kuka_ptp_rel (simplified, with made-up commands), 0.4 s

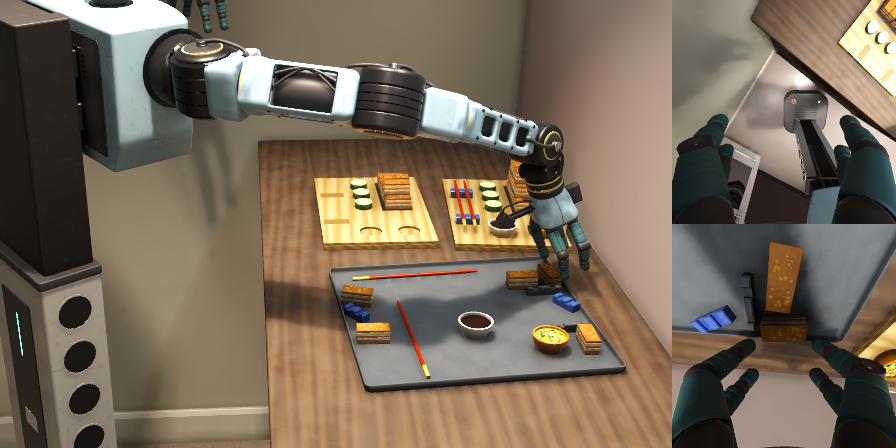R joints 96 64 -122 65 94 -49 -61, 563 -546 51, 31 -15 -94, 43 90 0, 58, tips 19 -37 131, 19 37 131, -19 37 131, -19 -37 131. L joints 149 59 -117 121 -54 97 -32, 349 218 336, 0 0 -100, 0 -100 0, 112, tips 19 66 131, 19 -66 131, -19 -66 131, -19 66 131. Torso joints 732. Base. Camera -676 -1403 789, 59 69 -43, 76 -65 2

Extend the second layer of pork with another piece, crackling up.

R: PTP_REL {A1 -1.39, A2 -0.32, A3 0.19, A4 -0.43, A5 0.04, A6 1.52, A7 0.18}
R: GRIP(43.8)
R: SET_thumb({thumb_x 0.0, thumb_y 8.1, thumb_z 0.1})
R: SET_index({index_x 0.0, index_y -8.4, index_z 0.0})
R: SET_middle({middle_x 0.0, middle_y -8.0, middle_z 0.0})
R: SET_ring({ring_x 0.0, ring_y 7.8, ring_z 0.1})
L: PTP_REL {A1 0.03, A2 0.04, A3 0.01, A4 0.06, A5 0.01, A6 0.02, A7 0.03}
